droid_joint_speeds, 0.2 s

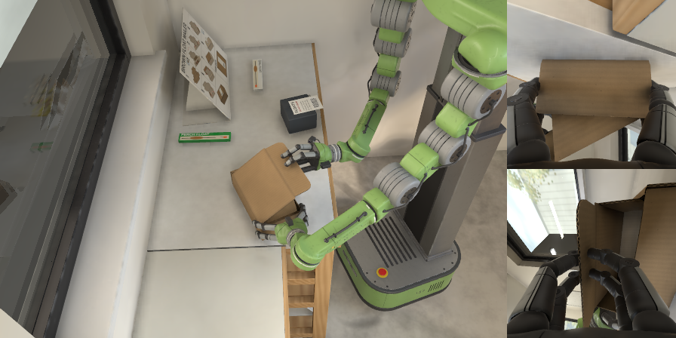R joints -44 -25 15 96 59 54 90, 498 -32 140, 99 0 16, 16 0 -99, 0, tips 19 -11 148, 18 1 143, -18 2 144, -18 -11 148. L joints 14 17 37 30 98 -121 -150, 575 107 49, 2 -85 -53, 100 3 -1, 126, tips 20 81 142, 18 -77 143, -18 -76 143, -18 82 141. Torso joints 715. Base. Camera 827 910 1302, -15 -63 -76, -95 31 -8

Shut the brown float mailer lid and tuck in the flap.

[0.06, 0.06, -0.01, -0.08, 0.00, -0.07, 0.07, 1.00, 0.001, -0.069, 0.033, 0.000, 0.069, 0.035, 0.000, 0.076, 0.035, 0.000, -0.092, 0.048, 0.00, -0.01, 0.01, 0.01, 0.00, 0.00, 0.01, 0.00, -0.001, -0.006, 0.001, 0.000, 0.017, 0.002, 0.000, 0.032, 0.008, 0.000, -0.019, 0.001, 0.000, 0.000, 0.000, 0.00]
